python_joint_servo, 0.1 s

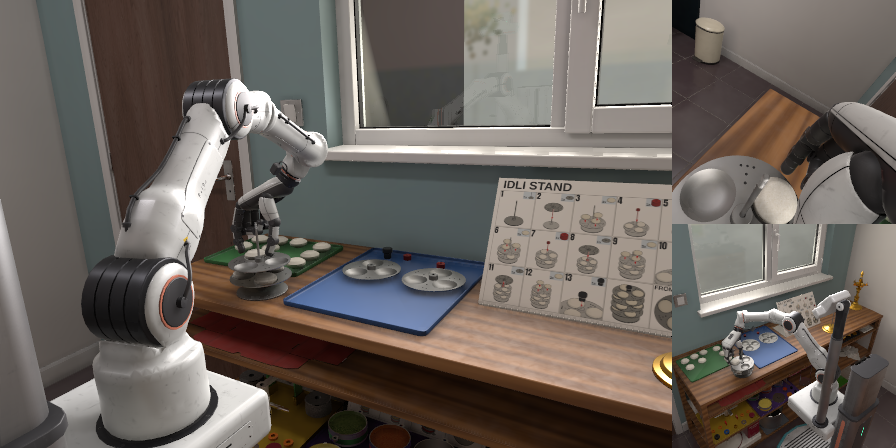R joints -15 41 71 12 92 -117, 609 295 924, -21 -2 -98, -10 100 0, 43, tips 22 22 176, 21 110 178, 9 62 104, -14 59 89, -30 56 83. Torso joints 461. Base. Camera -337 -601 1312, 80 54 -25, 54 -84 -6
arm.servo_j([-0.258, 0.715, 1.238, 0.216, 1.602, -2.034])
arm.gripper.move(0.043)
arm.move_thumb(0.022, 0.022, 0.176)
arm.move_index(0.021, 0.110, 0.178)
arm.move_middle(0.009, 0.062, 0.104)
arm.move_ring(-0.014, 0.059, 0.089)
arm.move_little(-0.030, 0.056, 0.083)
torso.move(0.461)
base.move(0.000, 0.000, 0.000)

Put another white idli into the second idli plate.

arm.servo_j([-0.258, 0.710, 1.233, 0.211, 1.612, -2.032])
arm.move_index(0.021, 0.111, 0.178)
arm.move_ring(-0.014, 0.059, 0.092)
arm.move_little(-0.030, 0.056, 0.085)
